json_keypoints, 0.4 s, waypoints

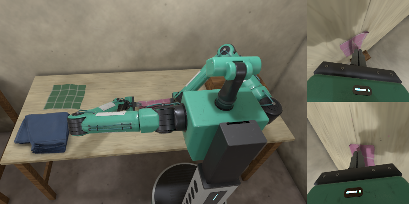R 488 97 57, 59 8 -81, -81 0 -59, 2. L 491 337 53, 45 -71 -54, 77 0 64, 2. Base. Camera -503 401 1169, 67 -11 -74, -12 -99 3
{"right": {"points": [417.2, 87.5, 153.7, 496.4, 96.9, 63.4, 478.8, 97.0, 50.6]}, "left": {"points": [437.0, 423.0, 117.1, 499.5, 337.5, 59.7, 483.0, 337.4, 45.9]}, "base": [0.0, 0.0, 0.000]}

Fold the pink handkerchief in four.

{"right": {"points": [394.9, 86.6, 126.5, 483.7, 95.9, 45.5, 466.6, 95.9, 30.1]}, "left": {"points": [417.1, 422.7, 91.1, 486.2, 337.7, 41.0, 472.2, 337.4, 26.3]}, "base": [0.0, 0.2, 0.000]}
